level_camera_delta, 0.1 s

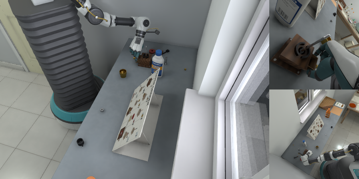R 3 837 1020, -11 99 2, -30 -2 -95, 26, tips 15 18 124, 15 73 125, 6 45 62, -10 43 56, -22 42 51. Base. Camera 873, -1 75 66, 100 2 0

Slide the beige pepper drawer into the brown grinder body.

R500500500500500500505t500495500i500505500m500499501r500500501l501499501 B500500500
